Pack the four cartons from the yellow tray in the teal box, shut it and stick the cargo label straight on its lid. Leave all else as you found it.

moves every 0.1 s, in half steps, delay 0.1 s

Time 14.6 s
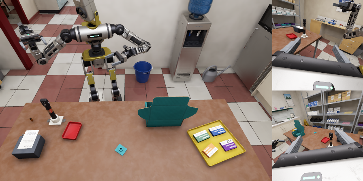C546 R344635471564507424424493436110e302701530 L450681499415507448448504586110e527702588

hold
R502500501
R510496503499496502500
R522492505498492508500
R536490508498486512500
R551488516497482519500e486464479
R561488521497478523500e484454475
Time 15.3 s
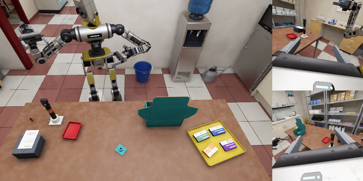C546 R350634472569510428429488430110e299696527 L450681499415507448448504586110e527702588

R567490527497476528500e480442478
R570494535499474531500e479432480
R568502538500472534500e477424488
R562510542503474538500e475416496
R552520543505476541500e474410507
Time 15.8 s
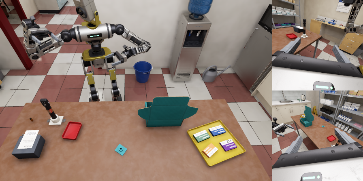C546 R368633481578531446454470417110e293677523 L450681499415507448448504586110e527702589

R540526544507480542500e477404517
R528532542512484541500e478404529
R511534540516490538500e482406538
R496536537517496536500e485414553
R482532534520502531500e489420569
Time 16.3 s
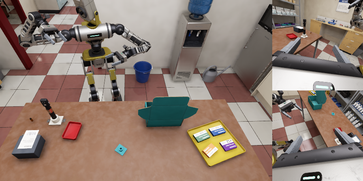C546 R376640491568561460477466409110e289656529 L450681499415507448448504586110e526701589

R471526532521508525500e495426579
R465526531524512519500e499438583
R462520529523516512500e503450588
R460514529521518507500e508460588
R462508529518518500500e511472585
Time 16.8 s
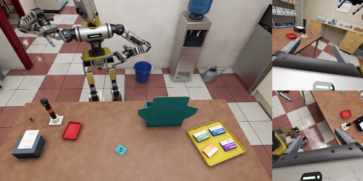C546 R367647500550581471474482405110e288637555 L450681499415507448448504586110e527702588

R465504527517518498500e511482578
R469502524514516494500e514488571
R473500522511516492500e514496564
R477500517508514493500e512498554
R483500516507510495500e512498542
